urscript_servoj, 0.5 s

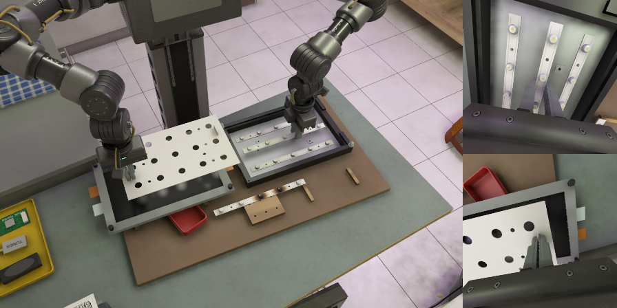R joints 111 39 -124 105 -66 10 -25, 517 -316 148, 0 0 -100, -2 -100 0, 1. L joints 92 26 -113 103 -68 -3 74, 497 201 50, 0 0 -100, 100 -2 0, 17. Torso joints 777. Base. Camera 1171 -296 1053, -55 22 -81, 39 92 -1
servoj([1.9443, 0.6779, -2.1704, 1.8374, -1.1536, 0.1818, -0.4421]) # right
rq_move(252) # right
servoj([1.6126, 0.4621, -1.9790, 1.7986, -1.1845, -0.0492, 1.2990]) # left
rq_move(216) # left
set_torso([0.777])
set_base([0.000, 0.000, 0.0000])

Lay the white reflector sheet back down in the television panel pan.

servoj([1.9453, 0.6784, -2.1697, 1.8367, -1.1538, 0.1844, -0.4430]) # right
rq_move(255) # right
servoj([1.5903, 0.4504, -2.0122, 1.7728, -1.1447, -0.0659, 1.2836]) # left
rq_move(255) # left
set_base([0.000, 0.000, -0.0002])
